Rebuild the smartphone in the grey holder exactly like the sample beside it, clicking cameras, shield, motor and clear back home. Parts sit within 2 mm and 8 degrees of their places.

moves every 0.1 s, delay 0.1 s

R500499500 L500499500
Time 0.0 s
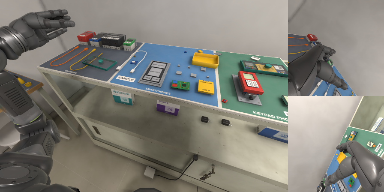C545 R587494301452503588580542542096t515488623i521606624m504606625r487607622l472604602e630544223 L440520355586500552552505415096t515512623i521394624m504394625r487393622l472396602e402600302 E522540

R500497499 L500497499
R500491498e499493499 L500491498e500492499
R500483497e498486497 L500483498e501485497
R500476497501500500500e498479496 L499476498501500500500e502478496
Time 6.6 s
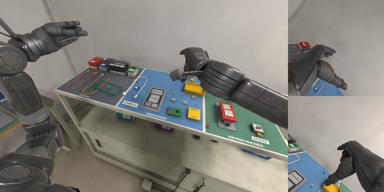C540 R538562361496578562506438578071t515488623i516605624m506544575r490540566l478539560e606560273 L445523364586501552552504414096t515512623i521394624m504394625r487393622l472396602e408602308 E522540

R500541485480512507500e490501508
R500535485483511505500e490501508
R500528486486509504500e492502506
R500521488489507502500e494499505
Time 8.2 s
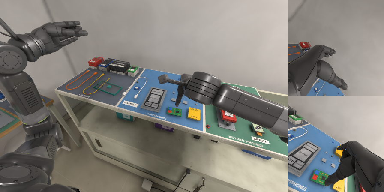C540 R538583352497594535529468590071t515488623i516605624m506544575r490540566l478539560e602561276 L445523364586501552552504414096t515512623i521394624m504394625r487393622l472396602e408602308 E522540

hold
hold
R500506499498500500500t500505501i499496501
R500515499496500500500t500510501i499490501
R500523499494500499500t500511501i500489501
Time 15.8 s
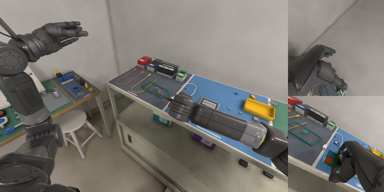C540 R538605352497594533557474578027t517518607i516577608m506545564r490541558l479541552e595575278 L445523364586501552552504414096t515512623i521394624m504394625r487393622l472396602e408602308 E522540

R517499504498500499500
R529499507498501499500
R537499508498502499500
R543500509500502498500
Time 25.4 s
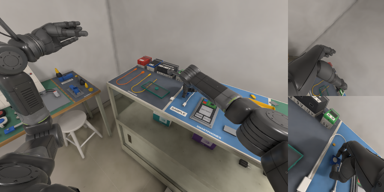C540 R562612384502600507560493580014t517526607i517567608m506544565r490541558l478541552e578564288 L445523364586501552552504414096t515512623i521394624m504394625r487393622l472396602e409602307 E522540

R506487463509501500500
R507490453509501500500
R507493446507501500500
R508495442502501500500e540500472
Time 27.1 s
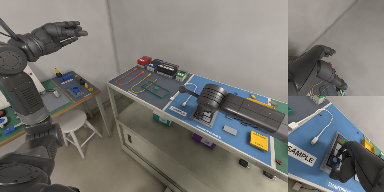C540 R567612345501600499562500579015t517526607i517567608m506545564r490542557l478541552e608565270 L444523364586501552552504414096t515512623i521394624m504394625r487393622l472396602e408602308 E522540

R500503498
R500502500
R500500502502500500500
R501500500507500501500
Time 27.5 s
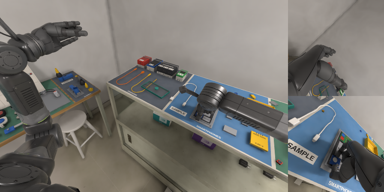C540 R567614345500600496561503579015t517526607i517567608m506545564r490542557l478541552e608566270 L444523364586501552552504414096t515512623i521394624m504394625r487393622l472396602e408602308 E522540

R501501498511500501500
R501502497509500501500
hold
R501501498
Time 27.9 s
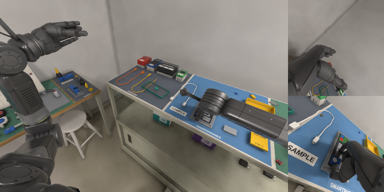C540 R567614346499600507561495579015t517526606i517567609m506545564r490542557l478541552e611568267 L445523364586501552552504414096t515512623i521394624m504394625r487393622l472396602e408602308 E522540

hold
hold
hold
E498500
E483499
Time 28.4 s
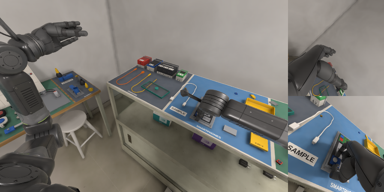C540 R567614346499600508561495579015t517526606i517567609m506545564r490542557l478541552e611568267 L444523364586501552552504414096t515512623i521394624m504394625r487393622l472396602e408602308 E522540

E454498
E420497
Rt501502500i501494497 E389496
R501501499 E370496
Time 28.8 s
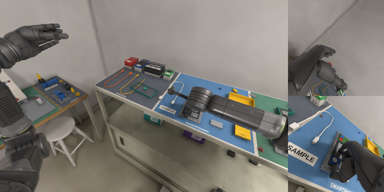C540 R541615357497600507543495590015t517526606i517567609m506545564r490542557l478541552e600568290 L417523350573501569568504427096t515512623i521394624m504394625r487393622l472396602e394602287 E510540

E364496
E375496
E399496
E435498
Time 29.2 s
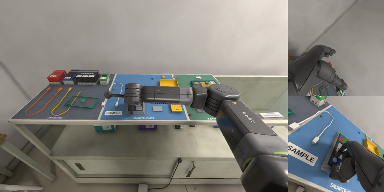C539 R466615361494600504489495599015t517526606i518567608m506545564r490542557l478541552e552568334 L365523289526501597597504474096t515512623i521394624m504394625r487393622l472396602e378602223 E478539

hold
hold
hold
hold
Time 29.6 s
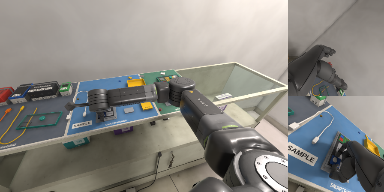C538 R445615354493600503473495596015t517526606i518567608m506545564r490542557l478541552e534569342 L357523266510501600599504490096t515512623i521394624m504394625r487393622l472396602e381603204 E469539

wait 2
R501500499t500502500i500495498
R501499499t500501500i500498499
Rt500499500i500501500
R501497500
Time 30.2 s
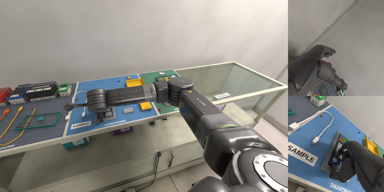C538 R445615353493600503473495596015t517526607i517567608m506545564r490542557l478541552e534568342 L357523266509501600599504491096t515512623i521394624m504394625r487393622l472396602e381603203 E468539

R502490500t500498500i500502500e500492501
R505483500501501501500t500496500i500505500m500500502r500499502l500499501e503487502
R518483502502503502500t499497500i499504500m500499505r500500503l500500503e516490503
R534488504504505503500m500500506r500500504l500500504
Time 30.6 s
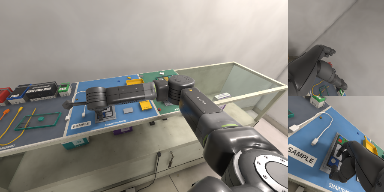C538 R448610354492600505474494596021t517522606i517571608m506544566r490542559l478541553e536565343 L357524266509501600599504491096t515512623i521394624m504394625r487393622l472396602e381603203 E468539

R548493506507508505500m500500506r500500504l500499503
R556496507509510507500i500500499m500500505r500500503l500499502
R560499507510510507500l500500502
R559500507509510505500m500499502r500500502l501500502e553500492
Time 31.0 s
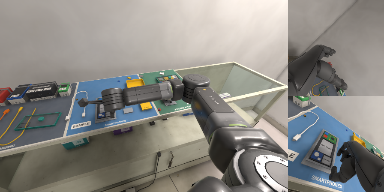C538 R465608356486598516486482597021t516522606i517572608m506544573r490542562l478540556e556567342 L357524266509501600599504491096t515512623i521394624m504394625r487393622l472396602e381603203 E468539

R558500507507511503500
R558500508504511501500m500500501
R558501509500511499500r500499501l500500501
R558500510496511497500
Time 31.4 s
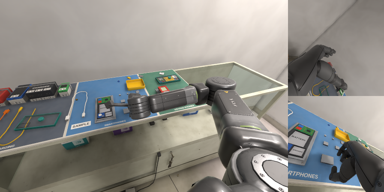C538 R492609360486596526503474597021t516522606i517572607m506544574r490542564l478540558e576566336 L357524266509501600599504491096t515512623i521394624m504394625r487393622l472396602e381603203 E468539

R556501510491511495500r500499501l500499501
R554501510488511494500r500499501e536486481
R545502510487510494500e526487485
R536503508488509495500l501500501
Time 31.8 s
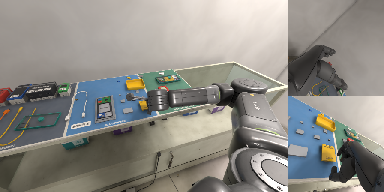C538 R511609363495599515515486598021t516522606i517572607m506544574r490541565l478539559e590561328 L357523266509501600599505491096t515512623i521394624m504394625r487393622l472396602e380603203 E468539

R524506506490507496500
R514507503493505497500
R506507501
R502505501
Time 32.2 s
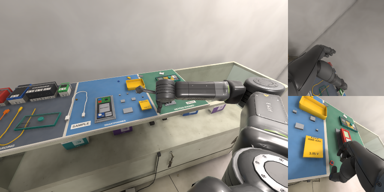C538 R521612365500600503523497597021t516522606i517572607m506544574r490540566l479539560e593561326 L357523266509501600599505491096t515512623i521394624m504394625r487393622l472396602e380603203 E468539

R500503500
hold
R499500499
R499500500
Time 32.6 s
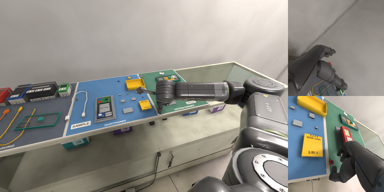C538 R521613365501600503523497597021t516522606i517572607m506544574r490540566l479539560e593561326 L357523266509501600599505491096t515512623i521394624m504394625r487393622l472396602e380603203 E468539

R500500500
hold
R501499500500501500500
R500499500
hold
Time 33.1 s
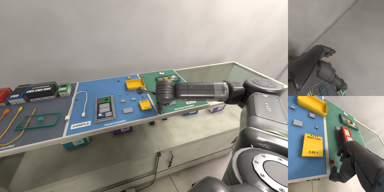C538 R521613365501600503524497597021t516522606i517572607m506544574r490540566l479539560e593561327 L357523266509501600599505491096t515512623i521394624m504394625r487393622l472396602e380603203 E468539

R499503500
R499509500
R500512500
R500510500
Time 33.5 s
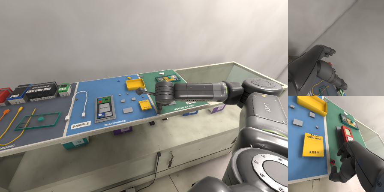C538 R520616365501600503524497597021t516522606i517572607m506544574r490540566l479539560e592562327 L357523266509501600599504491096t515512623i521394624m504394625r487393622l472396602e381603203 E468539

R500506500
hold
hold
hold
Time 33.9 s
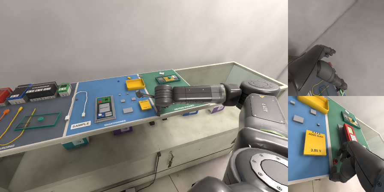C538 R520618365501600503524497597021t516522606i517572607m506544574r490540566l479539560e592563327 L357523266509501600599505491096t515512623i521394624m504394625r487393622l472396602e380603203 E468539

hold
hold
R499499500
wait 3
Rt501505500i501495500
hold
hold
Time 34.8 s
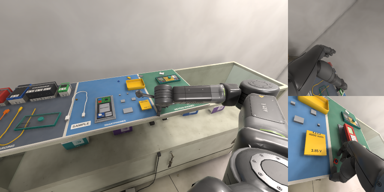C538 R520618365501600503524497597018t517524607i517570607m506544574r490540566l479539560e592563327 L357523266509501600599505491096t515512623i521394624m504394625r487393622l472396602e380603203 E468539

Ri500495501
Rt500501500
Rt500502500i500495500
Rt500503500i501494500
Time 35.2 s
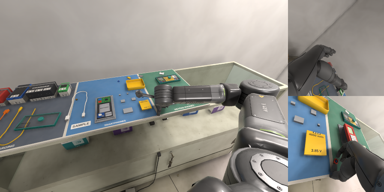C538 R520618365501600503524497597012t517527607i518564608m506544574r490540566l479539560e592563327 L357523266509501600599505491096t515512623i521394624m504394625r487393622l472396602e380603203 E468539

Rt500504500i501494500
Rt500504500i500495500
Rt500504500i500494500
Rt500503500i500494500
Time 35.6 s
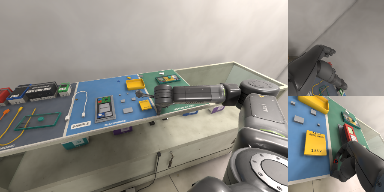C538 R520618365501600503524497597004t517532607i518558609m506544574r490540566l479539560e592563327 L357523266509501600599505491096t515512623i521394624m504394625r487393622l472396602e380603203 E468539

Rt500499499i500499499
Rt501502498i501497497m500500498r500500499l500500498
Rt501503498m500500497r500500497
Rt501505498i501496498l501500497
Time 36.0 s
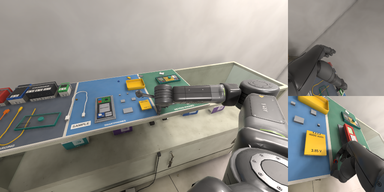C538 R520618365501600503524497597003t518532606i519557608m506544573r490540565l479539559e592563327 L357523266509501600599505491096t515512623i521394624m504394625r487393622l472396602e381603203 E468539

Rm500500497r500500497
Rt500503499i501495498m500500497r500500497l501501498
Rm500500497l500500498
Rm500500497r500500497l500500498
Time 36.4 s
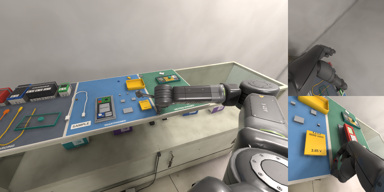C538 R520618365501600503524497597002t518533607i519557609m506544569r490540562l479540556e592563327 L357523266509501600599505491096t515512623i521394624m504394625r487393622l472396602e381603203 E468539

R500499500m500500497l500500498
R500493500501500501500
R500485499503500501500m500500497r500501498l500501498
R501479498510500503500
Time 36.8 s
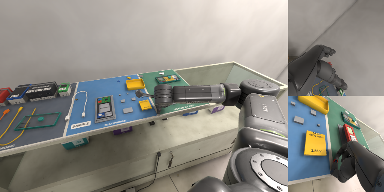C539 R520615365500600504524496597002t518533607i519557609m506544566r490540559l478540554e592562327 L357523266509501600599504491096t515512623i521394624m504394625r487393622l472396602e381603203 E468539

R501477497517499504500
R501479496518499505500
R501483497515500504500m500501500r500502499
R501490499508500502500
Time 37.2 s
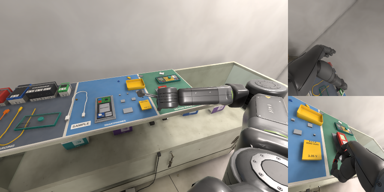C538 R520608365494597524524478594002t518533607i519557609m506544564r490541558l478541553e596562324 L357523266509501600599505491096t515512623i521394624m504394625r487393622l472396602e380603203 E468539

R500496500
hold
hold
hold
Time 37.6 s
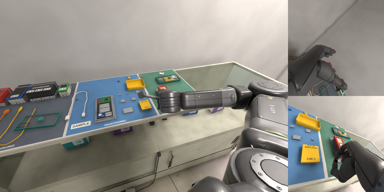C538 R520606365494596529524473593003t518533607i519557609m506545564r490543557l478541552e596562324 L357523266509501600599504491096t515512623i521394624m504394625r487393622l472396602e381603203 E468539

B500498503
B500493513
B500486528
B501479543
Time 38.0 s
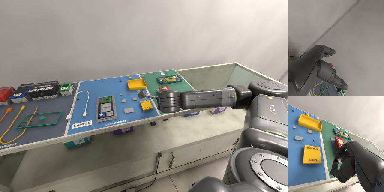C538 R520606365494595529524473593003t518533607i519557609m506545564r490543557l478541552e597562325 L357524266509500600599504491096t515512623i521394624m504394625r487393622l472396602e382603204 E468539

B502473555
B502467564
B502464570
B502463573
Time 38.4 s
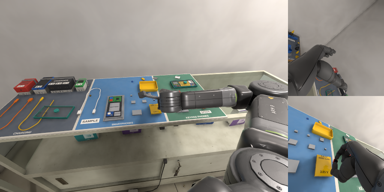C538 R520606365494596529524473593003t518533607i519557609m506545564r490543557l478541552e597562320 L357523266509501600599505491096t515512623i521394624m504394625r487393622l472396602e378603206 E468539

B503463574
B503465570
B502468564
B501473554
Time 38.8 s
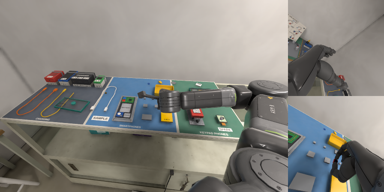C539 R520606365493596529524474593003t518533607i519557609m506545564r490543557l478541552e595562324 L357523266509501600599505491096t515512623i521394624m504394625r487393622l472396602e380603203 E468539

B501479543
B501486529
B500493514
hold
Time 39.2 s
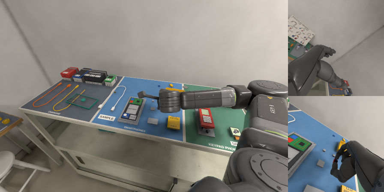C539 R520606364494596529524474593003t518533607i519557609m506545564r490543557l478541552e595562323 L357523266509501600599505491096t515512623i521394624m504394625r487393622l472396602e380603203 E468539

hold
hold
hold
hold
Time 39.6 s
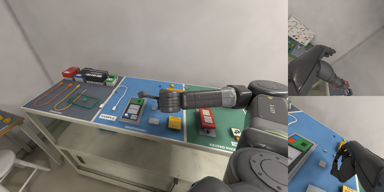C538 R520606365494596529524473593003t518533607i519557609m506545564r490543557l478541552e596562324 L357523266509500600599504491096t515512623i521394624m504394625r487393622l472396602e381603204 E468539

hold
hold
hold
R492499502499500500500
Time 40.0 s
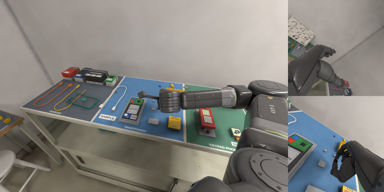C538 R520606365494596529524474593003t518533607i519557609m506545564r490543557l478541552e596562324 L357523266509501600599505491096t515512623i521394624m504394625r487393622l472396602e380603203 E468539

R483499506498500500500
R473500511497500500500
R466500513497500500500
R461500515498500501500
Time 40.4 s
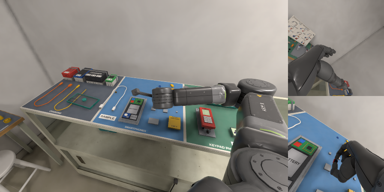C538 R511606368494597525524477594003t518533607i519557609m506545564r490543557l478541552e587563331 L357523266509501600599505491096t515512623i521394624m504394625r487393622l472396602e380603203 E468539

R459500515498500502500
R460501515496500501500e459501518
R460501515494500499500
R461501516491500496500
